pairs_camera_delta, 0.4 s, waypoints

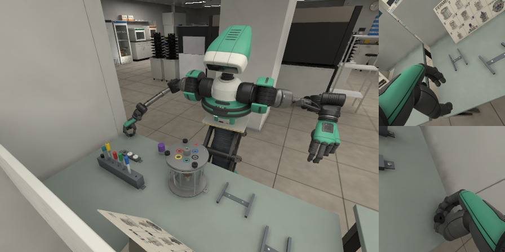R -429 63 1254, 0 86 51, -97 12 -20, 16, tips 15 30 124, 24 62 125, 6 61 125, -10 40 59, -21 40 54. L 480 112 669, 0 86 51, 45 -45 77, 46, tips 15 -16 124, 24 -77 125, 6 -77 125, -10 -40 66, -22 -39 60. Base. Camera 703, -1 -86 -51

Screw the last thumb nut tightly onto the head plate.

R: position x=+21 y=-24 z=-41 rotation rx=-0.2 ry=-12.2 rz=-7.1 grip=-15 thumb thumb_x=+1 thumb_y=+15 thumb_z=-4 index index_x=-1 index_y=-9 index_z=-3 middle middle_x=-1 middle_y=-8 middle_z=-3 ring ring_x=+0 ring_y=+1 ring_z=-2 little little_x=+0 little_y=+1 little_z=-3 | L: position x=+0 y=+0 z=+0 grip=-1 thumb thumb_x=+0 thumb_y=+0 thumb_z=+0 index index_x=+0 index_y=+0 index_z=+0 ring ring_x=+0 ring_y=+0 ring_z=+0 little little_x=+0 little_y=+0 little_z=+0 | base forward=+0 left=+0 turn_left=+0.0
